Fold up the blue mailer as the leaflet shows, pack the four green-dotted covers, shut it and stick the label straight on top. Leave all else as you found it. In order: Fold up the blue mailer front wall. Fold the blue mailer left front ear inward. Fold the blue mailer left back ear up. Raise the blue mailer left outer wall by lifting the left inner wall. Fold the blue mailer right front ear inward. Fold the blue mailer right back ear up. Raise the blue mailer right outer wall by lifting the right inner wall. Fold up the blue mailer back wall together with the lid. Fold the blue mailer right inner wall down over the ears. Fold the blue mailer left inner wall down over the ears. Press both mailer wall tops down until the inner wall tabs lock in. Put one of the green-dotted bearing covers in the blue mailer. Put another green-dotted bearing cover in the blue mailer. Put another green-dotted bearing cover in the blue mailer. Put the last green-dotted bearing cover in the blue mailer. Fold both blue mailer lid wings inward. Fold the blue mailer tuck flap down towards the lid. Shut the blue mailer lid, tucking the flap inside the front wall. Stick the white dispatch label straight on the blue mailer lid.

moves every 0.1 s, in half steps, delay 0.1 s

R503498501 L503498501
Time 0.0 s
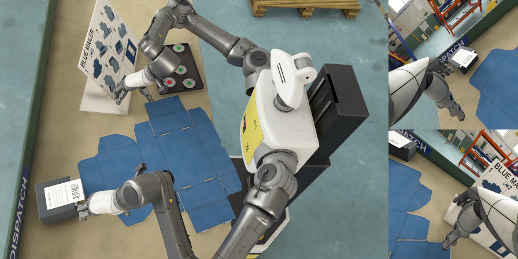C556 R473755446500600500400500499103t509490633i525612635m507613635r489613631e510717532 L462750338500600500600500502104t509510633i525388635m507387635r489387631e537747281

R503496501 L503496501
R501490502e500494500 L501488502e497492502
R501480502e500484500 L501480502e497482502
R503472501e500476500 L503472501e498474501
R503464501e499470498 L503464501e497470502
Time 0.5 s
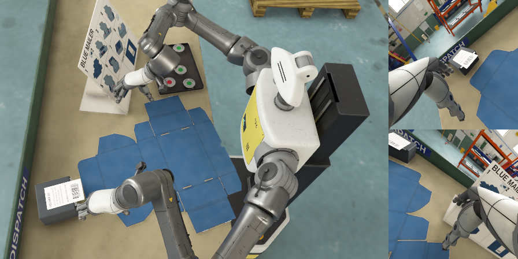C556 R473752446500600500400500499103t509490633i525612635m507613635r489613631e510715532 L462747338500600500600500502104t509510633i525388635m507387635r489387631e536745281

R503456501e499464498 L503454501e493464504
R501456502e499464498 L502456503e495462503
R501460502e500464500 L502458503e497462502
R503462501e500464500 L503460501e497464502
R503466501e499470498 L503466501e499470503
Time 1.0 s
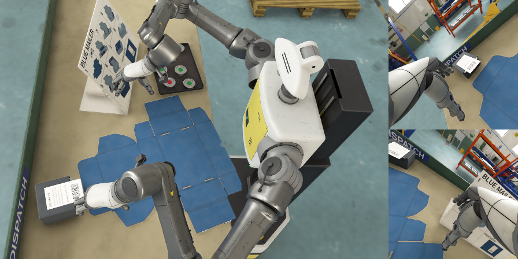C556 R473741446500600500400500499103t509490633i525612635m507613635r489613631e510705532 L462736338500600500600500502104t509510633i525388635m507387635r489387631e536735281

R503462501e499466498 L503462501e499466503
R503454501e500458500 L501454502e497458502
R503460501e500464500 L503458501e497462502
R501464502e500470500 L503462501e497466502
R501466502e500470500 L501466502e498468504
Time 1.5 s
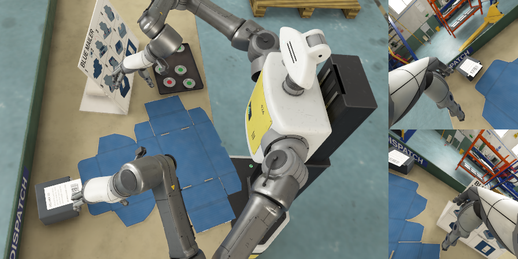C556 R474731446500600500400500498103t509490633i525612635m507613635r489613631e510695532 L463726338500600500600500502104t509510633i525388635m507387635r489387631e536725281

R501460502e500464500 L501462502e499464503
R503456501e499460498 L503456501e498458501
R503460501e500464500 L503458501e498462501
R503464501e500466500 L503462501e498466504
R503460501e500462500 L501458502e498462504
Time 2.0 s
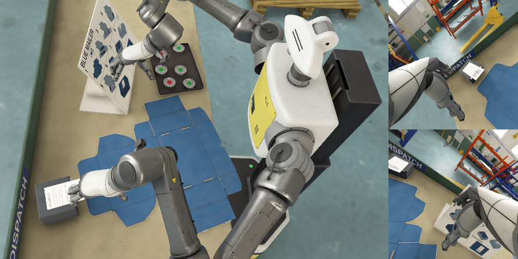C556 R473720446500600500400500499103t509490633i525612635m507613635r489613631e510684532 L462716338500600500600500502104t509510633i525388635m507387635r489387631e536715281

R503454501e500458500 L503454501e497456502
R504456502e500462500 L504456502e497460502
R504458502e500464500 L504458502e497462502
R501462502e499466498 L501462502e497464502
R501466502e499468498 L501464502e497468502
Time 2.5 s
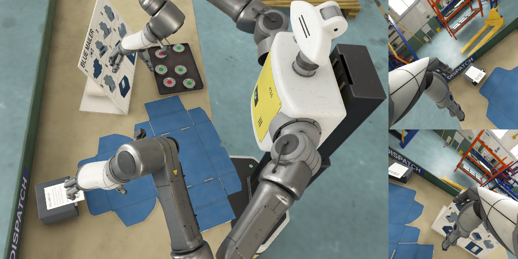C556 R474709446500600500400500499103t509490633i525612635m507613635r489613631e510673532 L462705338500600500600500502104t509510633i525388635m507387635r489387631e536704281

R501464502e499468498 L503464501e498468504
R503458501e499462498 L503458501e498462504
R503456501e499460498 L504454502e498458501
R503456501e499460498 L504456502e497460502
R503460501e500464500 L503460501e497462502
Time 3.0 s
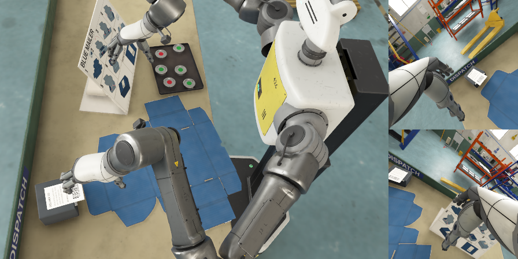C556 R473699446500600500400500499103t509490633i525612635m507613635r489613631e510663532 L463694338500600500600500502104t509510633i525388635m507387635r489387631e536693281

R503464501e500468500 L501464502e497466502
R501468502e500472500 L501466502e498470504
R502464503e500468500 L503464501e499466503
R504466502e500466500 L503464501e501466502
R504472502e500472500 L504472502e501472502
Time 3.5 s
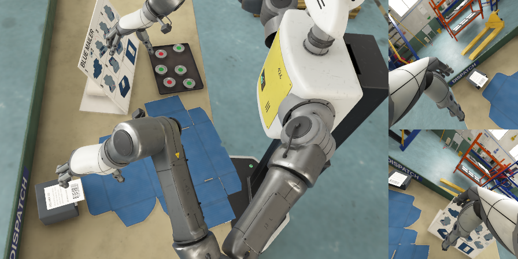C556 R473689446500600500400500499103t509490633i525612635m507613635r489613631e510653532 L462685338500600500600500502104t509510633i525388635m507387635r489387631e536683281

R503482501e499482498 L504482502e498484504
L503490501e497494502
hold
L501496502
R503494501
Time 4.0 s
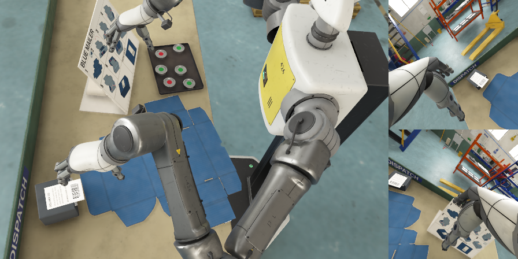C556 R473687446500600500400500499103t509490633i525612635m507613635r489613631e510649532 L462682338500600500600500502104t509510633i525388635m507387635r489387631e537679281

hold
hold
B495498505
B485494515
B472489527
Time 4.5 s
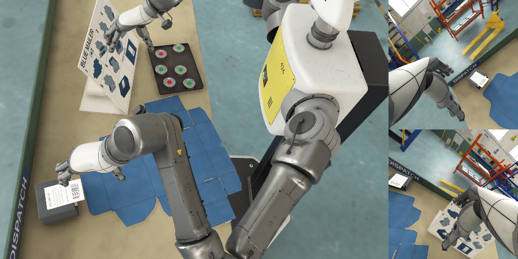C556 R474687445501600500400501497103t509490633i525612635m507613635r489613631e510649531 L464682336501600500600499503104t509510633i525388635m507387635r489387631e538679281

B461484537
B452480546
B446477553
B442476557
B442476557
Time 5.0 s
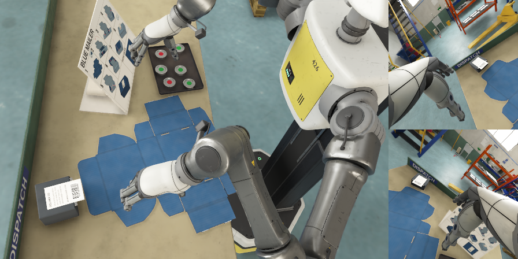C556 R496686433500600500402500481103t509490633i525612635m507613635r489613631e516648526 L504682325500600500598500519104t509510633i525388635m507387635r489387631e580679281

B446477554
B451479549
B459483541
B469488530
B481492518
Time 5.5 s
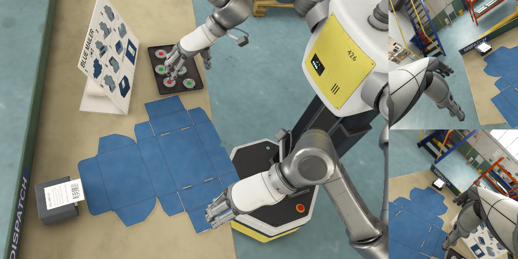C556 R521686425500600500407500464103t509490633i525612635m507613635r489613631e524649518 L548681320500600500593500536104t509510633i525388635m507387635r489387631e633679291

hold
hold
hold
hold
hold
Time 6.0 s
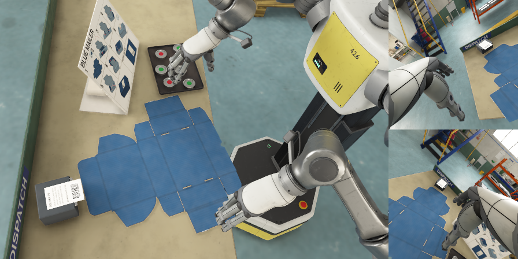C556 R521687424501600500407501462103t509490633i525612635m507613635r489613631e525649518 L551682319501600500592499538104t509510633i525388635m507387635r489387631e641679294

hold
hold
hold
hold
R501500502
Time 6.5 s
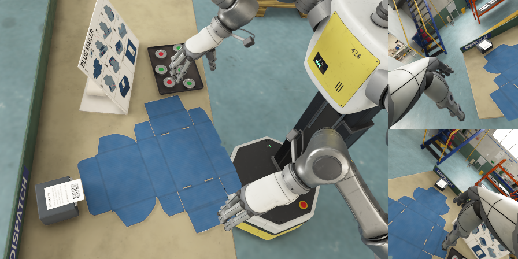C556 R523686424500600500407500462103t509490633i525612635m507613635r489613631e525649518 L552682320500600500592500538104t509510633i525388635m507387635r489387631e642679294

hold
R508500502499498498500
R514508500500496493500
R524520496500492486500
R534530494498488478500e500518504
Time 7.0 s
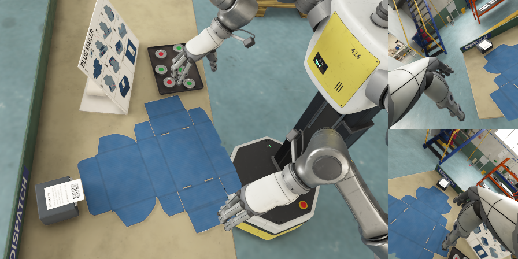C556 R525688424504600500408504460103t509490633i525612635m507613635r489613631e525650518 L552682320500600500592500538104t509510633i525388635m507387635r489387631e642679294

R547536491495486470500e502520506
R559538493493484464500e502528511
R572536489491480456500e501538513
R580532487485480448500e505540516
R585524481481484441500e505546516
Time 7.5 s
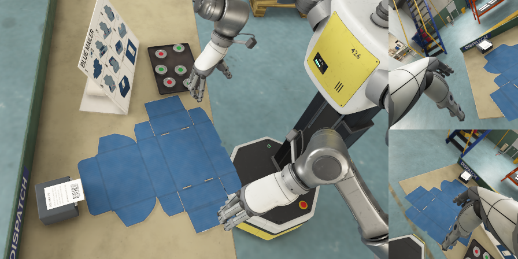C556 R541698421536593498421529446103t509490633i525612635m507613635r489613631e525656520 L552682320500600500592500538104t509510633i525388635m507387635r489387631e642679294

R586510478476488437500e507550519
R580496472472494430500e510558522
R565478468467502426500e513558520
R544466465463512424500e517562527
R513460461462524422500e521566529
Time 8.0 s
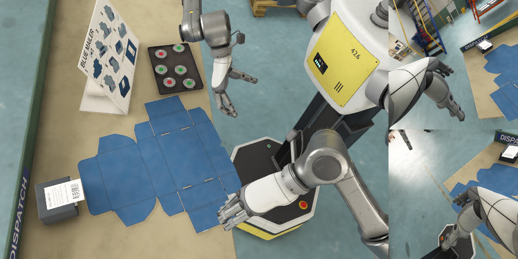C556 R563696412583553483451553430103t509490633i525612635m507613635r489613631e527668524 L552682320500600500592500538104t509510633i525388635m507387635r489387631e642679294

R473462458463536421500e525570527
R432474458467548424500e528570529
R392498465473562425500e533570533
R357534478483572425500e538572533
R338570495494580425500e539566532
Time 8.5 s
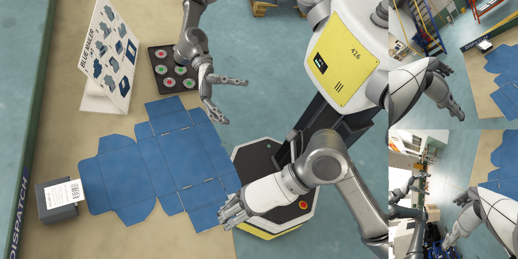C556 R547687400579483441462561431103t509490633i525612635m507613635r489613631e534685532 L552682320500600500592500538104t509510633i525388635m507387635r489387631e642679294

R334578505502582418500e536560522
R344542501501578402500e525554503
R368472487491568382500
R404414474477556365500
R443392470471540355500e490528447
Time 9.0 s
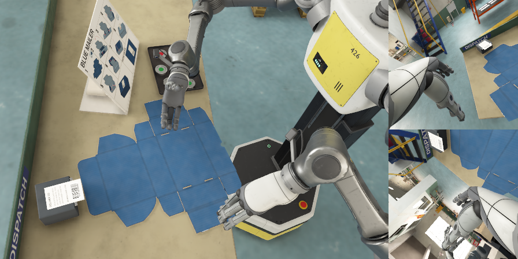C556 R503692397491447416492585447103t509490633i525612635m507613635r489613631e541698535 L552682320500600500592500538104t509510633i525388635m507387635r489387631e642679294

R480400477471526355500
R507430488477518358500e490522444
R508470505486518364500e495522451
R499526524500520371500e502524466
R491576541512526378500e509530477
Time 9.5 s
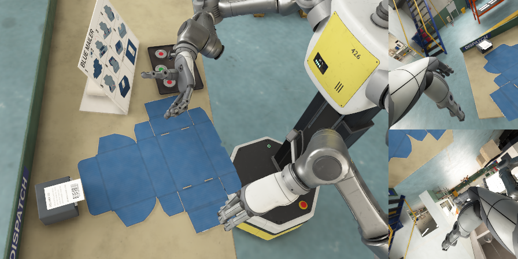C556 R496678394425496434562530427103t509490633i525612635m506613635r489613631e538704523 L552682320500600500592500538104t509510633i525388635m507387635r489387631e642679294

R494606554519530385500e516536485
R506612561523532395500e521538489
R520602564522530405500e521534491
R532588560523526414500e519530493
R539572556522522424500e516526492
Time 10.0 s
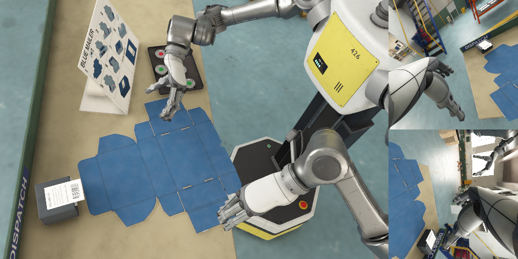C556 R498708410448575460547485413103t509490633i525612635m506613635r489613631e543713519 L552682320500600500592500538104t509510633i525388635m507387635r489387631e642679294

R538556552522520434500e513520491
R536544545519516445500e512518492
R532532539517514456500e510514493
R528524532515510464500e507510493
R522514524511506474500e505506492
